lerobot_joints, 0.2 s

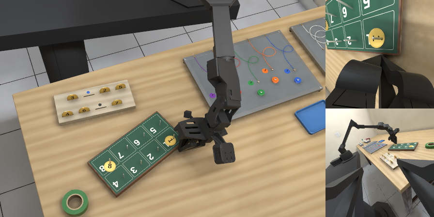R joints 27 0 148 123 59 33, 311 -180 187, 28 94 -19, 95 -30 -10, 66. L joints 8 55 55 32 64 4, 631 289 19, 7 -49 -87, -14 85 -50, 0. Camera 1064 86 960, -51 16 -84, 23 97 5
{"right_j1.pos": 26.7, "right_j2.pos": -0.4, "right_j3.pos": 148.1, "right_j4.pos": 122.8, "right_j5.pos": 58.5, "right_j6.pos": 33.1, "right_grip.pos": 100, "left_j1.pos": 8.2, "left_j2.pos": 55.4, "left_j3.pos": 55.2, "left_j4.pos": 32.2, "left_j5.pos": 64.0, "left_j6.pos": 4.5, "left_grip.pos": 0}

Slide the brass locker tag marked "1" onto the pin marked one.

{"right_j1.pos": 26.7, "right_j2.pos": -0.4, "right_j3.pos": 148.1, "right_j4.pos": 122.8, "right_j5.pos": 58.5, "right_j6.pos": 33.1, "right_grip.pos": 100, "left_j1.pos": 8.2, "left_j2.pos": 52.4, "left_j3.pos": 61.0, "left_j4.pos": 33.2, "left_j5.pos": 60.8, "left_j6.pos": 2.4, "left_grip.pos": 0}
